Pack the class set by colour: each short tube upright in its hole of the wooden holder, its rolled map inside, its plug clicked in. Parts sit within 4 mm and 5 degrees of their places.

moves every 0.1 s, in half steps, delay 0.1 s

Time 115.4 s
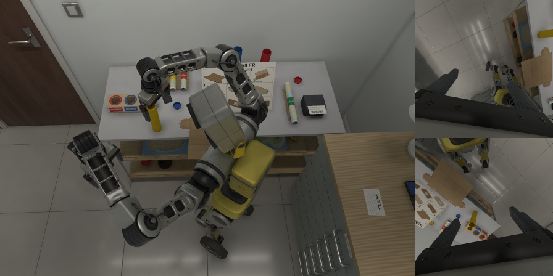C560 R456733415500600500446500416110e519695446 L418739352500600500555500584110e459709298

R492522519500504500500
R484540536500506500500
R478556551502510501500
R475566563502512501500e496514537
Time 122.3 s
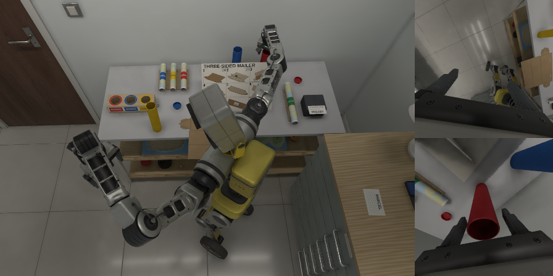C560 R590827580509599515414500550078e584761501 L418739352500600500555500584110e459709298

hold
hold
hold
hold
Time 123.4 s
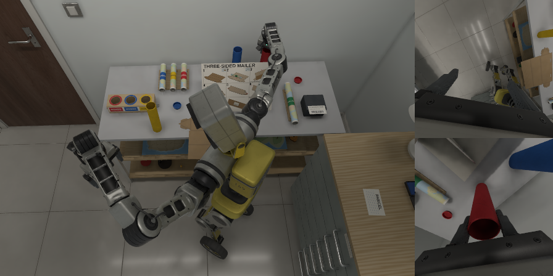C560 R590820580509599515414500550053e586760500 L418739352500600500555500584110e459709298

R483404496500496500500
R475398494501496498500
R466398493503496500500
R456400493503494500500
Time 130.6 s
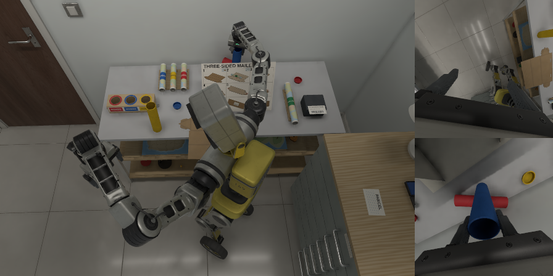C560 R546823584504598517403500525053e568760506 L418739352500600500555500584110e459709298

R470428481504502501500
R466436478504502501500
R473454483503502502500
R484472488502502501500
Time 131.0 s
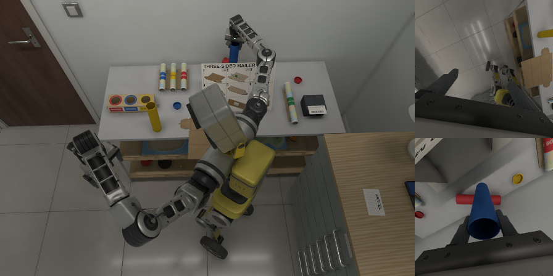C560 R540809580504598520404499526053e572756505 L418739352500600500555500584110e459709298

R493486495
Re498494499
R498500499
hold
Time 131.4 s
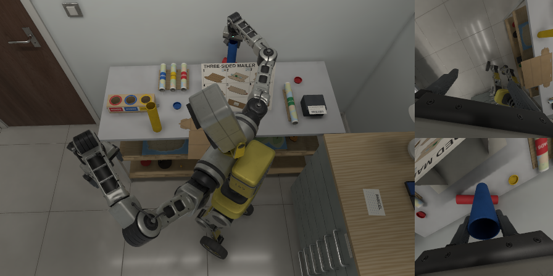C560 R538806579504598520404498527053e572755505 L418739352500600500555500584110e459709298

B500500501
B500500508
B500500520
R497500500 B500500535
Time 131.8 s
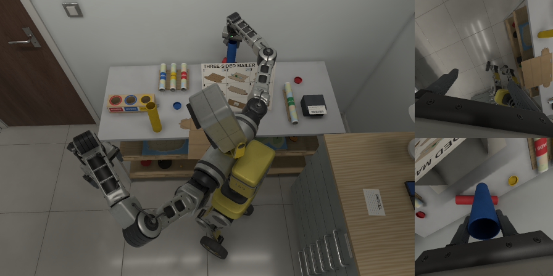C560 R535806579504598520403498526053e569755506 L418739350500600500553500585110e461709296

L500500497 B500500548
R496498499 B500500558
B500500565
L501500498 B501500569
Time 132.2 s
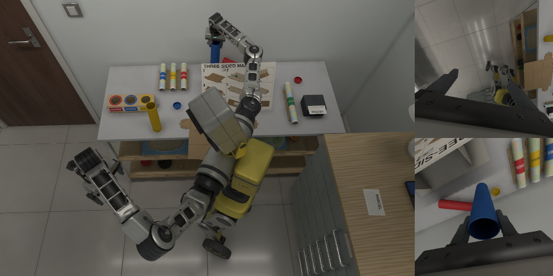C560 R503806576500598520401498510053e546755510 L424739332500600500539500592110e477709284

R498500499 B501500570
R498500499 B500500569
B500500564
R503498500 B500500556
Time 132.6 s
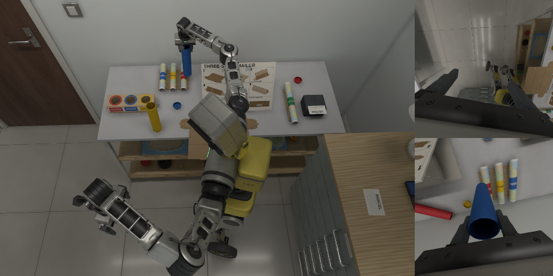C560 R461806565496598520401499489053e518755510 L437739310500600500519500598110e498709274

B500500545
R502500501 B500500533
R503500502 L499500502 B500500519
R503500502 B503500508
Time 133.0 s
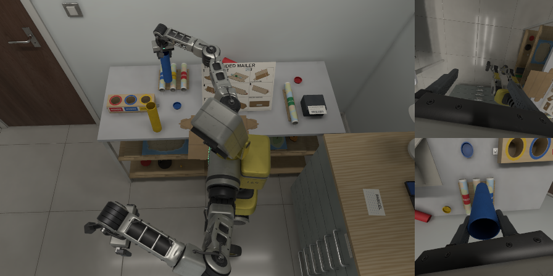C560 R439806554494598520403499476053e504755508 L447739298500600500506500600110e510709271

R503500502 L499500502 B514500507
B529500515
R493502500500500500500 B542501523
R490502497 B547501526
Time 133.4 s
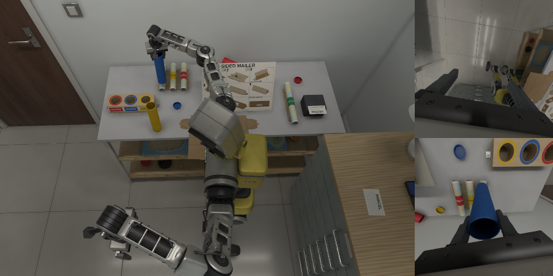C560 R425806552492598519404498472053e488755507 L442739296499600500502500600110e503709271

R497500498 B543501523
B530501516
R508498503 B513500508
hold
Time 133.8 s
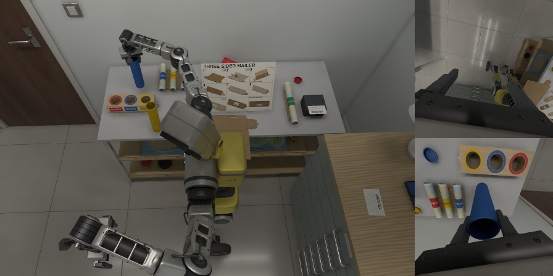C560 R396806544492598519406499467053e467755505 L429740290500600500496500600110e495709270

hold
hold
hold
hold
